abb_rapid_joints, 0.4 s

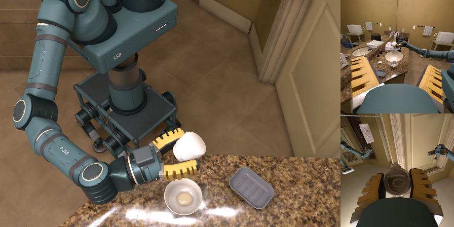R joints 66 101 111 80 141 -58 109, 654 -298 310, 46 87 16, -89 47 0, 49. L joints 21 19 3 100 65 83 51, 541 195 470, 18 -98 -7, -98 -18 -11, 87. Torso joints 216. Camera 834 -550 890, -39 42 -82, 72 70 2
T_ROB_R: MoveAbsJ [65.5,101.3,111.2,80.0,141.3,-58.5,108.7], vmax, fine, tool0;
T_ROB_R: g_MoveTo 49.4;
T_ROB_L: MoveAbsJ [20.7,19.2,3.1,99.5,65.4,83.4,51.3], vmax, fine, tool0;
T_ROB_L: g_MoveTo 87.0;
Set_torso [215.8];

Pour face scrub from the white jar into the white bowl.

T_ROB_R: MoveAbsJ [66.0,101.3,110.2,79.7,140.5,-59.0,108.2], vmax, fine, tool0;
T_ROB_R: g_MoveTo 39.6;
